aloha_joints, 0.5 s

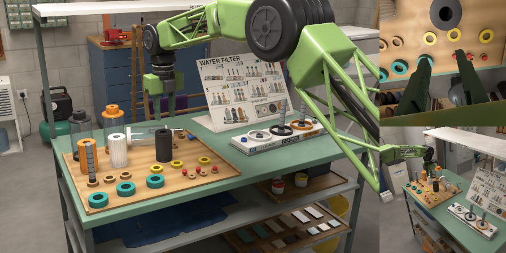R joints -7 50 56 0 74 4, 1062 122 175, 0 -1 -100, 6 -100 1, 38. Torso joints 546. Base. Camera 59 569 592, 82 -43 -38, -47 -88 0
[-0.123, 0.865, 0.984, -0.006, 1.295, 0.062, 0.36, 0.546, 0.000, 0.000, 0.000]

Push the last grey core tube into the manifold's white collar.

[-0.246, 0.909, 0.892, -0.003, 1.338, 0.093, 0.36, 0.546, 0.000, 0.000, 0.000]
